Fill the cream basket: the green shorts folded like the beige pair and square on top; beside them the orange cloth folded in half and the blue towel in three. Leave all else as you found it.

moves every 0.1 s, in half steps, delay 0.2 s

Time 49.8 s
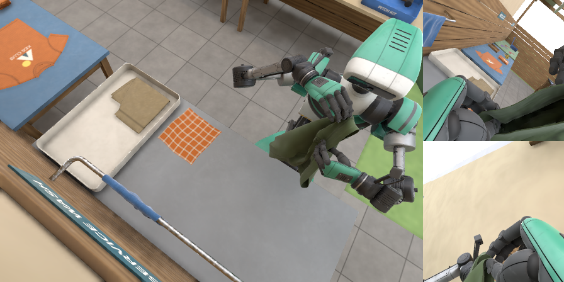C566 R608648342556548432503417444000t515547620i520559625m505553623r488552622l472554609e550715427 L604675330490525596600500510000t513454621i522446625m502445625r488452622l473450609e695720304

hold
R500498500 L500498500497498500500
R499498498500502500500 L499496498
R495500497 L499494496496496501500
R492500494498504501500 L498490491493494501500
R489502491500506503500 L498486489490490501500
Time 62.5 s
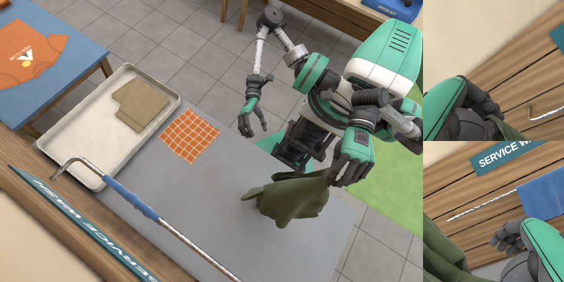C566 R558712358540533415416476451059t515510624i521584625m504584625r487584622l473587609e580692491 L584643292477577440529564571000t513452621i522446625m502445625r488452622l473450609e676666336

R495558510504506480500 L496498501493488495500
R497552508503504482500t500499500i500501500m500501500r500501500l500501500 L497498500495490497500
R498546507504504483500 L497498500496494498500
R500540506504504486500
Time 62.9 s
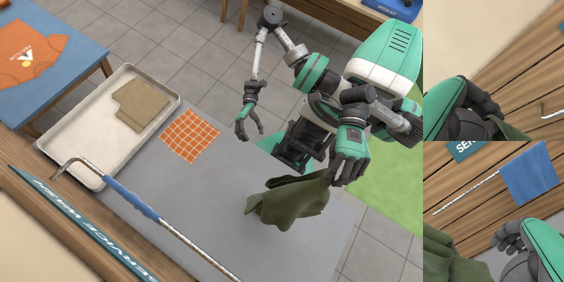C566 R557723360541529414412488454059t515510624i521584625m504584625r487585622l473587609e580692490 L583643292485575435525566570000t513452621i522446625m502445625r488452622l473450609e672666340

R500534506504504489500
R500526503502502490500t500499500i500501500m500501500
R500518503
R500510503500500497500
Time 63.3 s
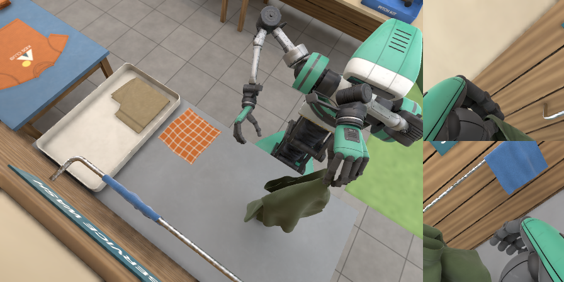C566 R557731361542527413410498456061t515509624i521585625m504585625r487585622l472588609e578692489 L583643292486574434524567570000t513452621i522446625m502445625r488452622l473450609e671667341

R498504501
hold
L503498500500498500500
hold
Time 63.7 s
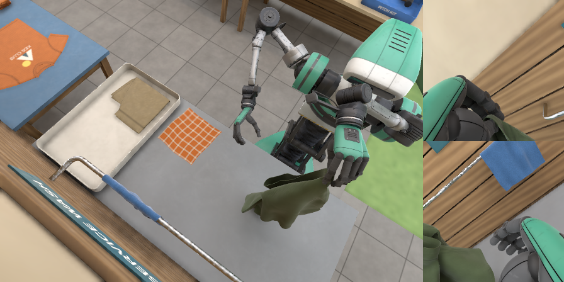C566 R557733361542526413410500456062t515508624i521585625m504585625r487585622l472588609e578693489 L583643292486574434524567570000t513452621i522446625m502445625r488452622l473450609e671667341

hold
R501500502
hold
hold
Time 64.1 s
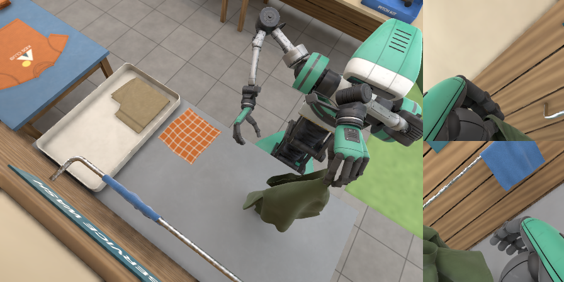C566 R557733361542526413410500456062t515508624i521585625m504585625r487585622l472588609e577693489 L583643292487574434524567570000t513452621i522446625m502445625r488452622l473450609e671667342

hold
hold
hold
hold
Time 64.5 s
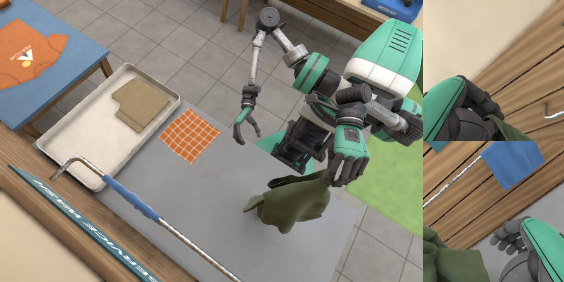C566 R557733361542526413410500456062t515508624i521585625m504585625r487585622l472588609e577693489 L583643292487574434524567570000t513452621i522446625m502445625r488452622l473450609e671667342

hold
hold
hold
hold
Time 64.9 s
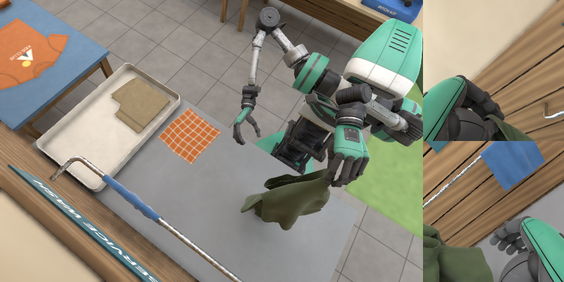C566 R557733361542526413410500456062t515508624i521585625m504585625r487585622l472588609e577693489 L583643292487574434524567570000t513452621i522446625m502445625r488452622l473450609e670667342

hold
hold
hold
hold
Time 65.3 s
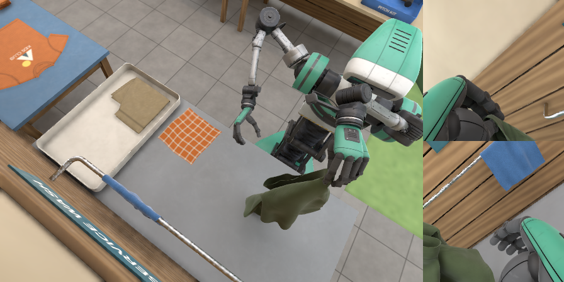C566 R557733361542526413410500456062t515508624i521585625m504585625r487585622l472588609e577693489 L583643292487574434524567570000t513452621i522446625m502445625r488452622l473450609e671667342

hold
hold
hold
hold
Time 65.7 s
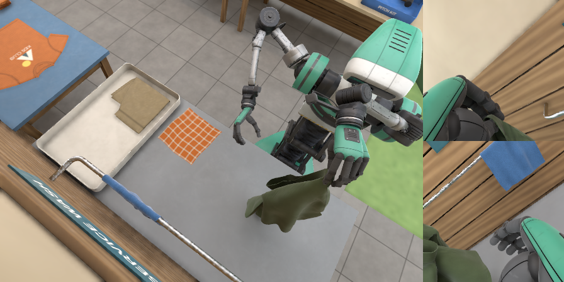C566 R557733361542526413410500456062t515508624i521585625m504585625r487585622l472588609e577693489 L583643292487574434524567570000t513452621i522446625m502445625r488452622l473450609e670667342

hold
hold
hold
hold
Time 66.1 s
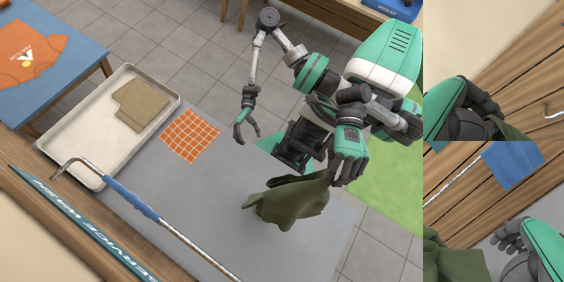C566 R557733361542526413410500456062t515508624i521585625m504585625r487585622l472588609e577693489 L583643292487574434524567570000t513452621i522446625m502445625r488452622l473450609e670667342

hold
hold
hold
hold
